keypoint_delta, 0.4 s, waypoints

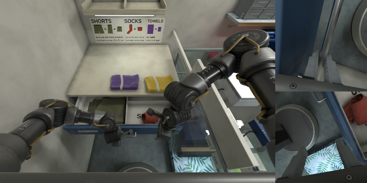R 104 578 199, -17 98 4, 26 1 97, 58. L -123 786 239, 0 97 25, 1 25 -97, 12. Base. Head 0 52. Camera 832, 0 79 62, 100 0 0

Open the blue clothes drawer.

R500499498499501501500500501 L499498408500500497501508475 B500500500
